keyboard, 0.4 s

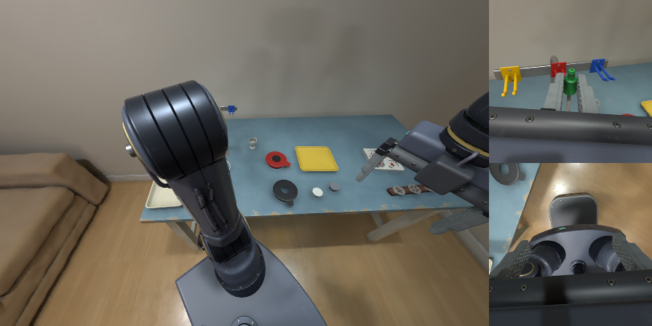R 263 253 134, 0 100 0, 60 0 -80, 110. L -136 367 572, 26 23 94, 96 -1 -27, 17. Camera 746, 0 77 64, 100 0 0

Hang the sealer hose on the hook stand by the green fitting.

L> w29 x17
